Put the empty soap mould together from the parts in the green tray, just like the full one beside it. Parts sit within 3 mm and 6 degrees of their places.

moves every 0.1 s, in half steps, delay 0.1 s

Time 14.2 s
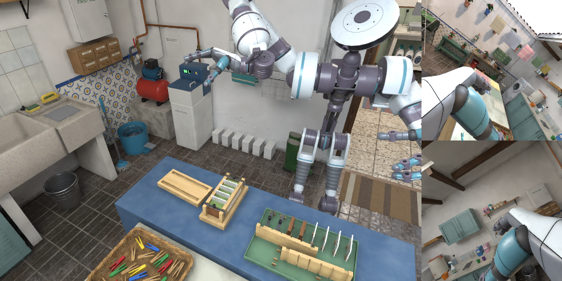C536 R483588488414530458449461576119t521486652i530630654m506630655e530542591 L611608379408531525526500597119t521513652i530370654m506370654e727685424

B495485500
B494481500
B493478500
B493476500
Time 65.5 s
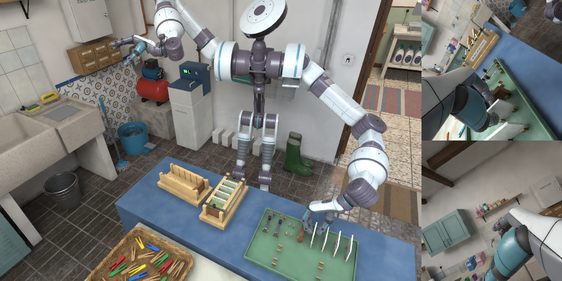C536 R391588555415530457448461576119t521486652i530630654m506630655e438542658 L597737413483593469588499452013t521458653i530425655m506425654e682679509

Lt500494500i500506500m500505500
Lt500494499i500507499m500505500
Lt500495500i500506500m500505500
Lt500499500i500502500m500505500
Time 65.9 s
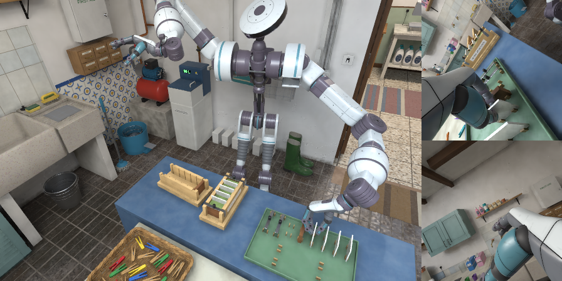C536 R391588555415530457448461576119t521486652i530630654m506630655e438542658 L597737413483594469588499452002t521453653i530431655m506430655e682679509

Lt500499499m500500499
Lt501490496i500506497m500502498
Lt502480493i499512495m500504497
Lt503476491i499515494m500507497
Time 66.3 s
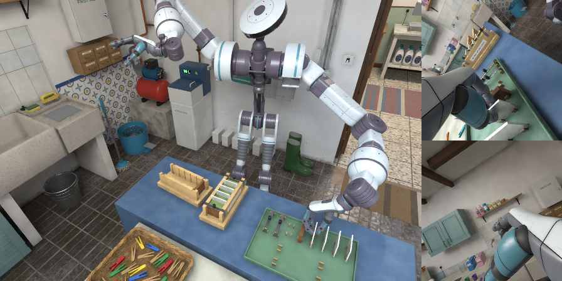C536 R391588555415530457448461576119t521486652i530630654m506630655e438542658 L597737413483594469588499452000t522452653i530433655m506431654e682679509

L500496500i499515494
L500482500e506486497
L500462500m501507497
L500436500
